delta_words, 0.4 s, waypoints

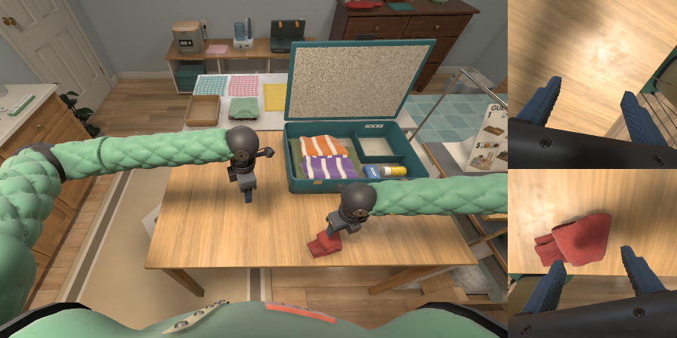R 279 713 297, 6 100 2, 95 -6 30, 65. L -36 598 387, 0 100 0, 27 0 -96, 71. Base. Head 0 52. Camera 1621, -1 79 62, 100 1 0

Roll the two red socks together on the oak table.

R right 4 down 11 near 1 tipnear 1 cw 1 tipleft 3 L right 0 B500500500
